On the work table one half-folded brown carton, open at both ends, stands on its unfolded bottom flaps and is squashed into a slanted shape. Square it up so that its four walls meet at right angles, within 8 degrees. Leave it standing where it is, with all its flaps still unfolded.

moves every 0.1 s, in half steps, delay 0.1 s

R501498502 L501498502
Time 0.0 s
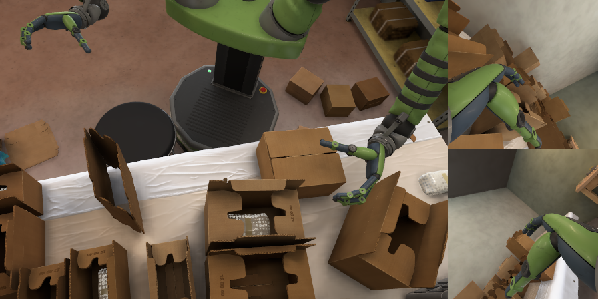C562 R409658404527493404408469476118t515472641i523610644m506610644e390594506 L583657322401503488488499599118t515527641i523390644m506390644e637577401

Lt508495502i500496499m500499500
Lt539471504i501482494m500490500
Lt568432490i502470487m499465495
L501498502t562399464i503457473m498457490
Lt516388445m498458481
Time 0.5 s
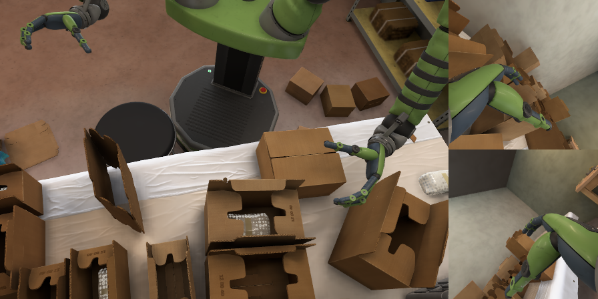C562 R409658404527494404408469476118t515472641i523610644m506610644e390594506 L583657322401503488488499599110t558498644i524371638m506374644e637577401

Lt479418455m499474483
Li501494493m500485487
Lm500492492
Lt492495498m500496496
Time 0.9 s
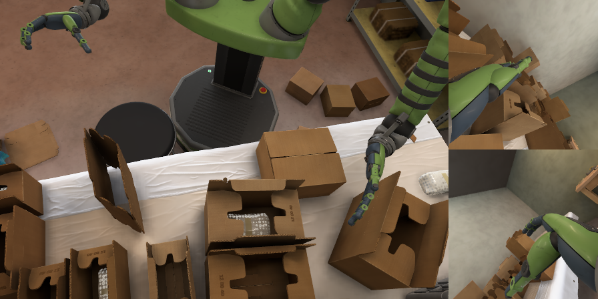C562 R409658404527494404408469476118t515472641i523610644m506610644e390594506 L583657322401503488488499599033t571383587i527340615m504330623e637577401

Rt508505502i500504499m500501500
Rt539529504i501518494m500510500
Rt568568490i502530487m499534495
Rt562601464i503543473m498543490
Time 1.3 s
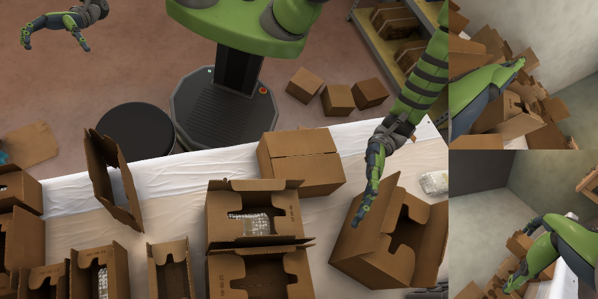C562 R409658404527494404408469476116t543489645i524623640m506618644e390594506 L583657322401503488488499599031t563378585i527338612m504326619e637577401

Rt516612445m498543481
Rt479582455m499527482
Rt471542477i501506493m500515487
Rm500507493
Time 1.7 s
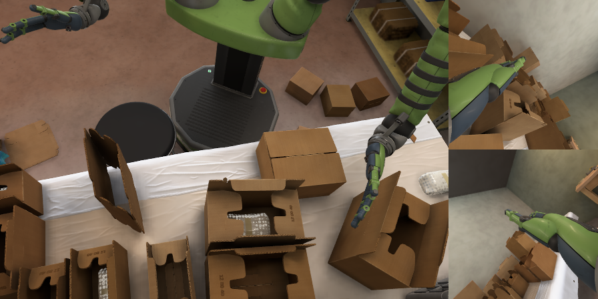C562 R409658404527494404408469476036t576614588i527660615m504669624e390594506 L583657322401503488488499599031t563378585i527338612m504326619e637577401

Rt492505498
R504500498502502499500 L491490505500500496500
R511502490504502495500 L474478507502500490500
R521504480509504491500 L449462510502500481500
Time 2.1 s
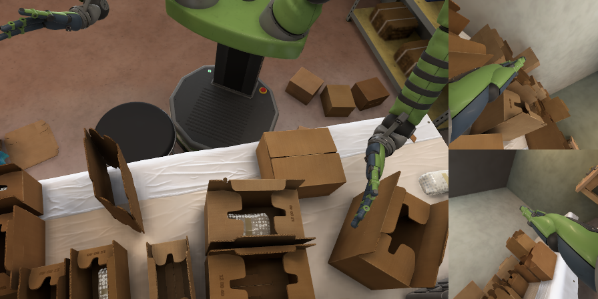C562 R409658404527494404408469477031t564622585i527662612m504674619e390594506 L583657322401504488488499599031t563378585i527338612m504326619e637577401

R529504469513506486500 L423450512504500473500
R536506461518508482500 L403440512506500468500
R542506454520510481500 L387438511507502465500
R544508450520510478500 L376444507508502467500
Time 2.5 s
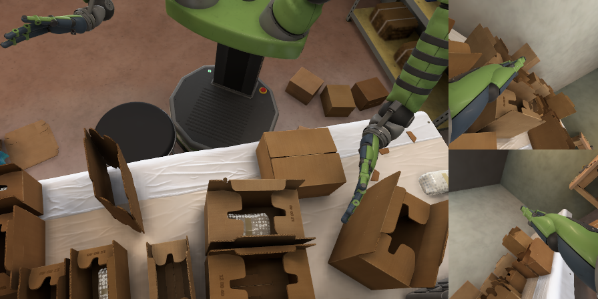C562 R412659399523498403405476478031t563622585i527662612m504674619e391593502 L573651323402516488488498599031t563378585i527338612m504326619e631566408

R547510447522510477500 L369450504509502469500
R546510445522510477500 L365458499508502471500
R546510445522510477500 L363466496509504473500
R546508445522512477500 L362476494508504476500
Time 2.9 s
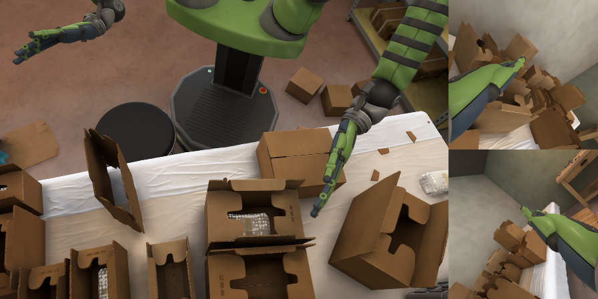C562 R419661391518507402402491481031t563622585i527662612m504674619e392592494 L552643324407534491488495599031t563378585i527338612m504326619e622557415

R546510445522510477500 L362484490510504479500
R548508444523510479500 L363492487510504484500
R545510443520510478500 L364500484512504485500
R547508442520512478500 L363506482514504488500
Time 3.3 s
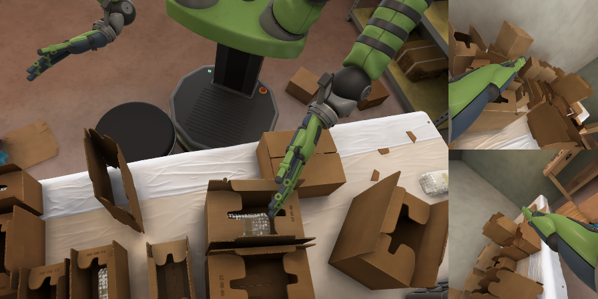C562 R426664381514517402401506487031t563622585i527662612m504674619e395590484 L530641322411546495490491599031t563378585i527338612m504326619e614555413

R546510441520512478500 L365512482515504490500
R548510440522510477500 L367520481517506494500
R548512440521510476500e520508443 L369526477518506495500
R545510439519510477500e521510444 L371534476519508497500
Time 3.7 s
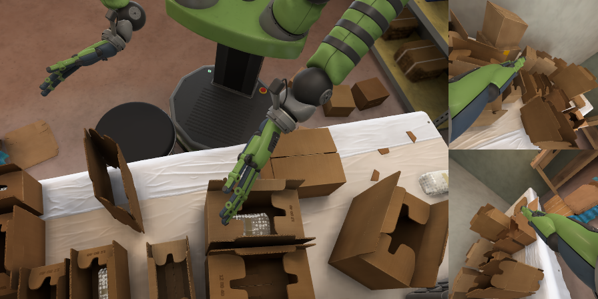C562 R434667370510528405402521496031t563622585i527662612m504674619e400590472 L505644318414552503493482598031t563378585i527338612m504326619e603562401

R547512438519512477500e521518440 L374540473522506500500
R545512439518512477500 L381544473523506502500
R547512442516510478500 L392544474525506505500
R542510450512510480500 L408544478525506505500
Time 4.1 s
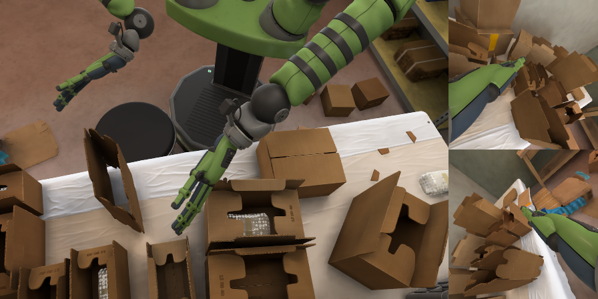C562 R441669361509536407406533504031t563622585i527662612m504674619e403592465 L486650315415552512496471596031t563378585i527338612m504326619e600575389

R538508456511508483500 L422542479523506506500
R530506467509506487500 L440536484521506505500e474606446
R525504474506504490500 L456528489516504505500e479586459
R517502485504504494500 L474518493511502503500
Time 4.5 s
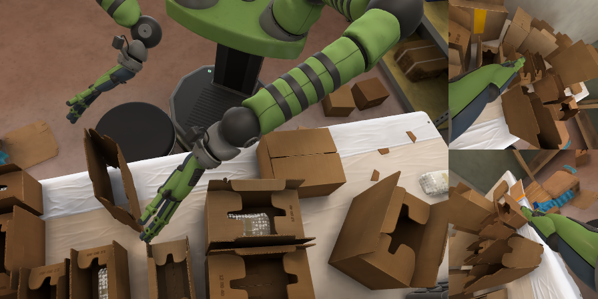C562 R447671353508542409410542511031t563622585i527662612m504674619e406594457 L472657311415547522500458591031t563378585i527338612m504326619e595594377

R510500493
hold
hold
hold
